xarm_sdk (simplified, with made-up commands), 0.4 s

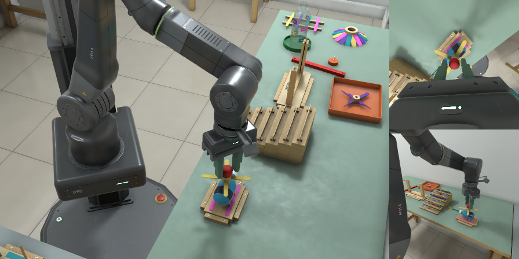R 401 294 920, 0 0 -100, 23 -97 0, 34. Camera 1051 50 1685, -71 18 -68, 25 97 0
arm.set_servo_cartesian([400.8, 293.5, 920.2, 179.9, 0.3, 13.4])
arm.set_gripper_position(261)

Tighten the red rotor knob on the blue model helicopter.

arm.set_servo_cartesian([400.8, 293.6, 920.1, 179.8, 0.3, 12.4])
arm.set_gripper_position(0)
